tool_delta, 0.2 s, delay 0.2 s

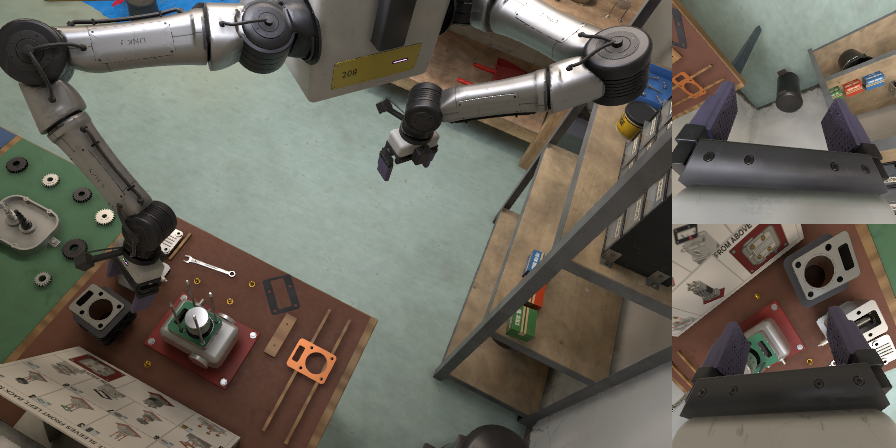R -306 955 432, -35 89 -30, -65 1 76, 86. L 250 844 709, 0 100 0, 90 0 44, 94. Base. Camera 1164, 10 84 54, 99 -12 0

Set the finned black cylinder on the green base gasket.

R522523520543529440501 L500500500 B500500500
